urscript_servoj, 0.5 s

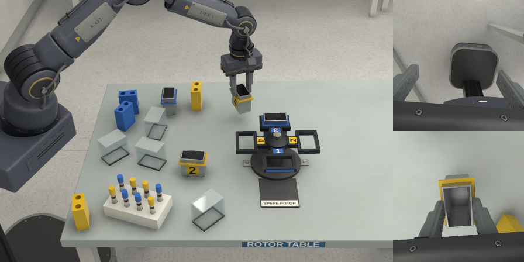R joints 26 49 -34 59 13 62 83, 462 -600 110, 0 0 -100, -71 70 0, 37. L joints -20 14 -4 90 -18 82 19, 434 186 362, 0 0 -100, 0 -100 0, 110. Torso joints 562. Base. Camera -719 -1106 1015, 67 38 -64, 45 -89 -5
servoj([0.4599, 0.8586, -0.5964, 1.0367, 0.2308, 1.0797, 1.4447]) # right
rq_move(168) # right
servoj([-0.3434, 0.2524, -0.0765, 1.5649, -0.3215, 1.4291, 0.3310]) # left
rq_move(0) # left
set_torso([0.562])
set_base([0.000, 0.000, 0.0000])

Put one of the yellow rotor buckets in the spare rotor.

servoj([0.5482, 0.6788, -0.6563, 1.1426, 0.2419, 1.1273, 1.4353]) # right
rq_move(194) # right
servoj([-0.3429, 0.2541, -0.0767, 1.5635, -0.3213, 1.4287, 0.3304]) # left
set_base([0.000, 0.000, -0.0002])
